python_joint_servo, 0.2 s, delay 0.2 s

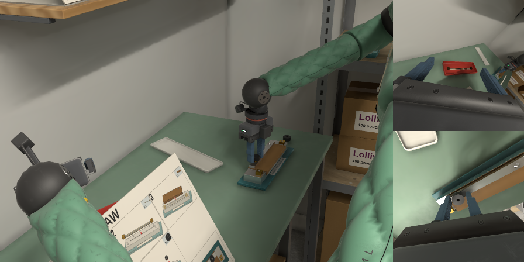R joints 25 64 -60 115 54 -74 -112, 543 -377 888, 0 0 -100, -33 -94 0, 34. L joints 6 46 -13 116 -100 43 -21, 719 269 1129, 58 -72 -38, -70 -68 22, 110. Torso joints 942. Base. Camera 116 865 1584, 41 -81 -42, -90 -44 -3
right.servo_j([0.442, 1.114, -1.044, 2.005, 0.934, -1.290, -1.952])
right.gripper.move(0.034)
left.servo_j([0.102, 0.797, -0.227, 2.020, -1.745, 0.754, -0.359])
left.gripper.move(0.110)
torso.move(0.942)
base.move(0.000, 0.000, 0.000)

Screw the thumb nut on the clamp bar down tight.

right.servo_j([0.498, 1.126, -1.113, 2.005, 0.946, -1.268, -2.429])
right.gripper.move(0.022)
